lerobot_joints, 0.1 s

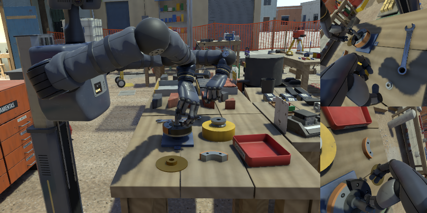R joints 110 5 -112 93 105 -103 131, 444 -40 101, -38 -5 -92, 51 -85 -17, 35, tips 15 21 124, 24 71 125, 6 70 125, -10 40 66, -21 39 59. L joints 87 38 -86 65 123 -96 -97, 555 215 86, 0 0 -100, 58 81 0, 15, tips 17 -26 106, 17 -68 107, 6 -44 74, -10 -41 66, -21 -38 59. Torso joints 642. Base. Camera 509 -911 415, -16 94 -29, 99 15 -5
{"right_j1.pos": 110.2, "right_j2.pos": 5.4, "right_j3.pos": -111.7, "right_j4.pos": 92.5, "right_j5.pos": 104.6, "right_j6.pos": -103.3, "right_j7.pos": 130.8, "right_grip.pos": 36, "right_thumb_x.pos": 15.0, "right_thumb_y.pos": 21.2, "right_thumb_z.pos": 124.4, "right_index_x.pos": 23.7, "right_index_y.pos": 71.2, "right_index_z.pos": 125.0, "right_middle_x.pos": 6.3, "right_middle_y.pos": 70.5, "right_middle_z.pos": 125.5, "right_ring_x.pos": -9.8, "right_ring_y.pos": 40.5, "right_ring_z.pos": 65.9, "right_little_x.pos": -21.1, "right_little_y.pos": 38.7, "right_little_z.pos": 59.2, "left_j1.pos": 86.6, "left_j2.pos": 38.0, "left_j3.pos": -85.7, "left_j4.pos": 64.7, "left_j5.pos": 123.3, "left_j6.pos": -96.0, "left_j7.pos": -96.6, "left_grip.pos": 16, "left_thumb_x.pos": 17.3, "left_thumb_y.pos": -25.6, "left_thumb_z.pos": 106.5, "left_index_x.pos": 17.3, "left_index_y.pos": -67.9, "left_index_z.pos": 107.4, "left_middle_x.pos": 6.4, "left_middle_y.pos": -43.5, "left_middle_z.pos": 74.1, "left_ring_x.pos": -9.8, "left_ring_y.pos": -40.5, "left_ring_z.pos": 65.6, "left_little_x.pos": -21.3, "left_little_y.pos": -38.5, "left_little_z.pos": 59.3, "t1.pos": 642.2, "forward.pos": 0.0, "left.pos": 0.0, "turn_left.pos": 0.0}

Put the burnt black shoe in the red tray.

{"right_j1.pos": 108.7, "right_j2.pos": 5.2, "right_j3.pos": -112.5, "right_j4.pos": 92.8, "right_j5.pos": 103.4, "right_j6.pos": -102.2, "right_j7.pos": 131.7, "right_grip.pos": 30, "right_thumb_x.pos": 15.0, "right_thumb_y.pos": 25.2, "right_thumb_z.pos": 123.4, "right_index_x.pos": 23.7, "right_index_y.pos": 69.9, "right_index_z.pos": 125.0, "right_middle_x.pos": 6.3, "right_middle_y.pos": 67.5, "right_middle_z.pos": 124.5, "right_ring_x.pos": -9.8, "right_ring_y.pos": 40.5, "right_ring_z.pos": 66.0, "right_little_x.pos": -20.8, "right_little_y.pos": 38.6, "right_little_z.pos": 59.1, "left_j1.pos": 86.6, "left_j2.pos": 38.0, "left_j3.pos": -85.7, "left_j4.pos": 64.7, "left_j5.pos": 123.3, "left_j6.pos": -96.0, "left_j7.pos": -96.6, "left_grip.pos": 16, "left_thumb_x.pos": 17.3, "left_thumb_y.pos": -26.2, "left_thumb_z.pos": 107.0, "left_index_x.pos": 17.3, "left_index_y.pos": -67.9, "left_index_z.pos": 107.3, "left_middle_x.pos": 6.4, "left_middle_y.pos": -43.4, "left_middle_z.pos": 74.3, "left_ring_x.pos": -9.9, "left_ring_y.pos": -40.5, "left_ring_z.pos": 65.4, "left_little_x.pos": -20.6, "left_little_y.pos": -38.7, "left_little_z.pos": 58.7, "t1.pos": 642.2, "forward.pos": 0.1, "left.pos": 0.0, "turn_left.pos": 0.0}
